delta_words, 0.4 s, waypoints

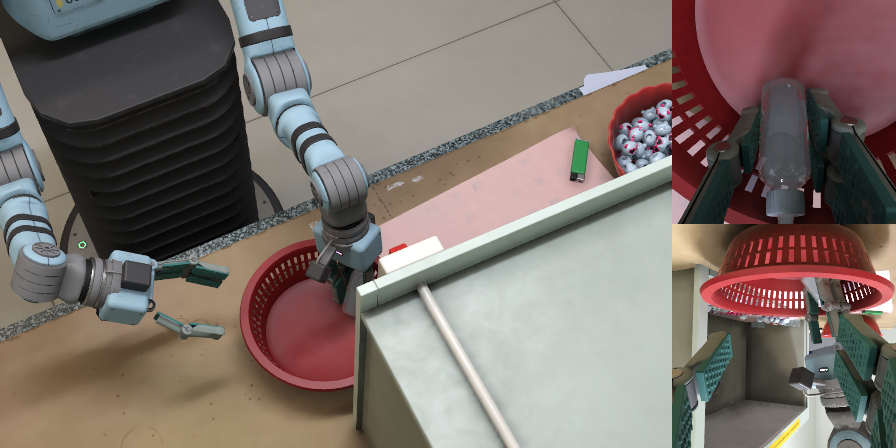R -174 1170 578, 89 45 3, -4 0 100, 71. L 22 1263 642, 10 98 -18, -82 18 54, 30. Camera 1304, 0 86 52, 100 1 0

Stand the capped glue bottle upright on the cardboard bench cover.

R down 1 near 1 tipaway 0 L right 4 up 52 near 7 cw 2 tipright 2 close 30
